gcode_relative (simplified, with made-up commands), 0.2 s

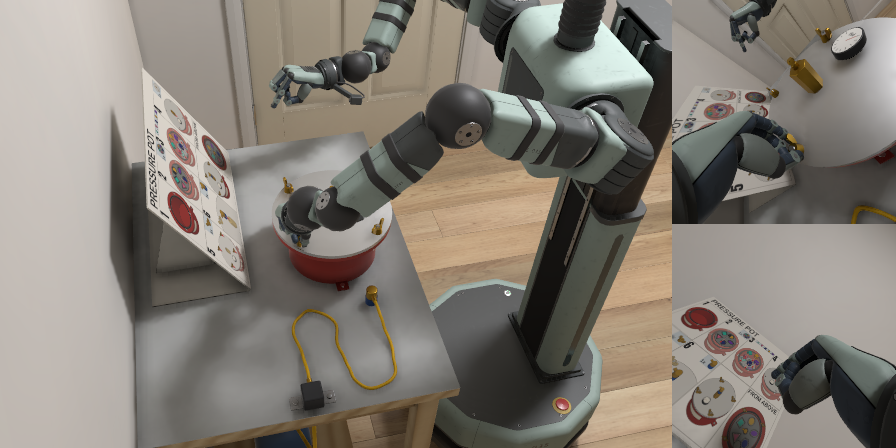R 551 -251 201, 77 30 -57, 59 4 81, 0, tips 18 37 68, 14 40 105, 5 36 63, -9 34 56. L 561 76 132, 0 0 -100, -17 98 0, 6, tips 18 -29 103, 19 -56 106, 5 -40 100, -8 -34 48. Base. Camera 677 952 1101, -14 -67 -73, -98 21 0

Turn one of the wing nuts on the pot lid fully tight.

T2 G91 G1 X0.3 Y0.0 Z0.3 A-0.1 B0.3 C-2.7 S0.0
T2 M100 (thumb) -1.6 10.2 5.1
T2 M100 (index) 1.1 -4.4 2.3
T2 M100 (middle) 0.3 -4.0 2.0
